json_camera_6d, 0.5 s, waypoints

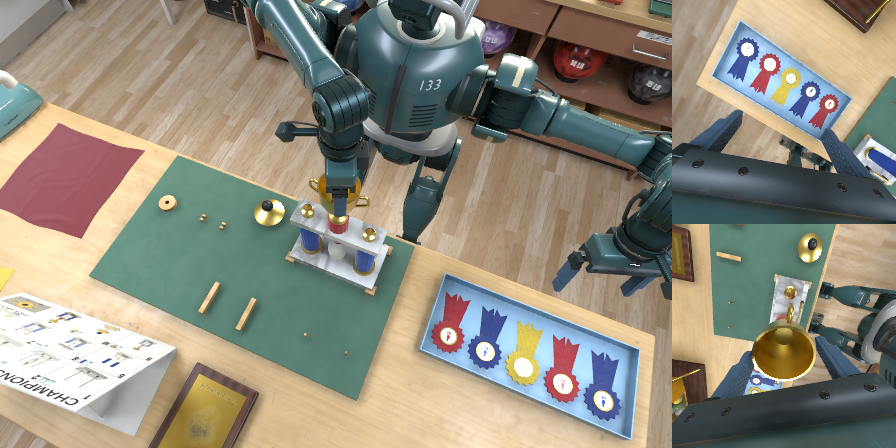R 6 -65 729, 0 44 90, -2 -90 44, 84. L 452 109 719, -3 62 78, -100 -7 2, 110. Base. Camera 984, 1 -45 -90
{"right": {"position": [0.006, -0.065, 0.729], "rotation": [-1.000, 0.014, -0.009, -0.017, -0.896, 0.444], "gripper": 0.084}, "left": {"position": [0.452, 0.109, 0.719], "rotation": [-0.067, 0.779, -0.623, -0.997, -0.069, 0.021], "gripper": 0.110}, "base": [0.000, 0.000, 0.000]}

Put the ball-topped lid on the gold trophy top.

{"right": {"position": [0.002, -0.076, 0.709], "rotation": [-1.000, 0.011, -0.011, -0.015, -0.897, 0.441], "gripper": 0.090}, "left": {"position": [0.452, 0.109, 0.719], "rotation": [-0.067, 0.779, -0.623, -0.997, -0.069, 0.021], "gripper": 0.110}, "base": [0.000, 0.000, 0.000]}
